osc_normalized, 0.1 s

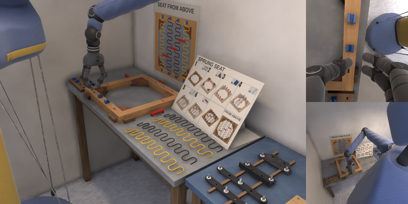R 440 -127 110, -5 3 -100, -94 35 6, 18, tips 0 -20 175, 15 20 177, -15 21 177. Base. Camera -542 -1128 696, 75 49 -45, 55 -84 0

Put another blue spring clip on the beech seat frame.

[0.113, 0.126, 0.006, 0.002, -0.009, 0.062, 0.66, 0.000, 0.000, 0.000, 0.000, 0.000, 0.000, 0.000, 0.000, 0.000, 0.000, 0.000, 0.000]
